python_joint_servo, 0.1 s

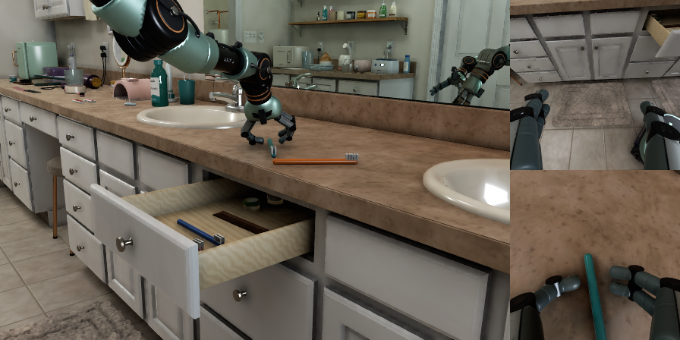R joints 38 30 38 29 -46 60, 673 -566 169, 55 -16 -82, 1 -98 19, 36, tips 0 -27 129, 12 26 130, -12 26 131. L joints -15 38 95 82 -46 21, 473 307 160, 56 -54 -63, -74 -67 -8, 126, tips 0 75 145, 12 -74 147, -12 -74 147. Torso joints 773. Camera -545 -671 407, 96 12 -25, 12 -99 0
right.servo_j([0.657, 0.521, 0.670, 0.514, -0.804, 1.047])
right.gripper.move(0.036)
right.move_thumb(0.000, -0.027, 0.129)
right.move_index(0.012, 0.026, 0.130)
right.move_middle(-0.012, 0.026, 0.131)
left.servo_j([-0.259, 0.659, 1.667, 1.430, -0.802, 0.360])
left.gripper.move(0.126)
left.move_thumb(0.000, 0.075, 0.145)
left.move_index(0.012, -0.074, 0.147)
left.move_middle(-0.012, -0.074, 0.147)
torso.move(0.773)

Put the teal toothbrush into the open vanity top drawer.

right.servo_j([0.671, 0.515, 0.629, 0.518, -0.778, 1.028])
right.move_thumb(0.000, -0.027, 0.130)
right.move_middle(-0.012, 0.026, 0.130)
left.servo_j([-0.258, 0.658, 1.666, 1.429, -0.803, 0.361])
